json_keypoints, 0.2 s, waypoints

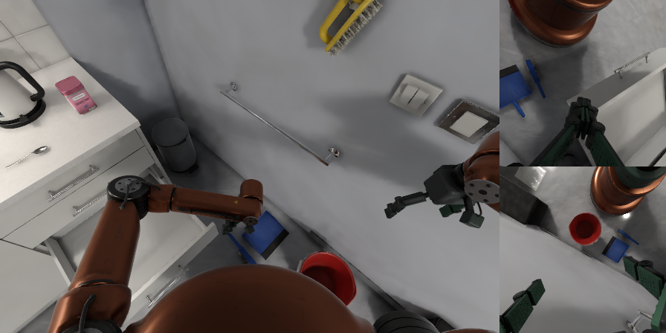R 372 -450 518, 0 1 -100, -1 100 1, 138. L 443 89 183, -16 39 -91, -10 91 40, 0. Camera 143 -2 1118, 54 -1 -84, -2 -100 0
{"right": {"points": [372.6, -450.6, 637.6, 372.8, -529.0, 517.1, 371.8, -371.0, 518.0]}, "left": {"points": [462.7, 43.0, 292.4, 442.3, 98.4, 187.5, 444.3, 80.2, 179.4]}}

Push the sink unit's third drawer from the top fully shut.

{"right": {"points": [372.6, -450.4, 637.9, 372.9, -528.7, 517.4, 371.9, -370.7, 518.3]}, "left": {"points": [411.3, 67.2, 240.8, 404.5, 139.9, 145.0, 404.4, 123.0, 134.3]}}
